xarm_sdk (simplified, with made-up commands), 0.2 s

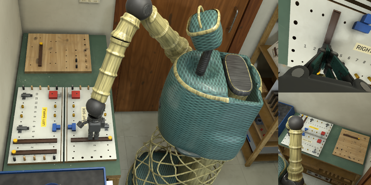R 527 182 50, 0 0 -100, 15 -99 0, 0. Base. Camera 479 1203 1472, -9 -69 -72, -99 -1 14
arm.set_servo_cartesian([526.6, 182.3, 50.4, 179.9, -0.1, 8.6])
arm.set_gripper_position(0)
base.move(0.0, 0.0, 0.0)

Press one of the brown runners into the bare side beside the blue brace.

arm.set_servo_cartesian([534.5, 167.8, 80.3, 179.9, -0.1, 11.2])
arm.set_gripper_position(3)
